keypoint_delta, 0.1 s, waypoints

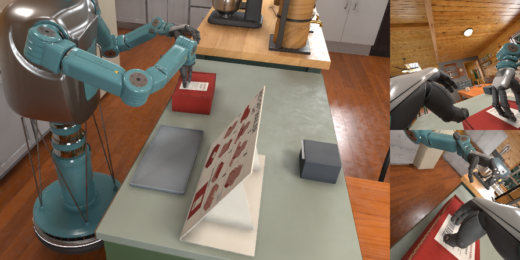R -12 648 1325, 2 100 3, 14 -3 99, 34, tips 15 23 125, 21 71 125, 4 72 125. L 0 552 1492, 43 55 -71, -69 71 14, 53, tips 16 -13 124, 21 -81 125, 4 -81 125. Base. Camera 739, 2 56 83, 100 -4 0

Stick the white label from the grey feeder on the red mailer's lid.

R501503500500501505498501496t500502500i500500500m500499500 L500500500502496498496502499t500499500i500500500m500500500 B500500500
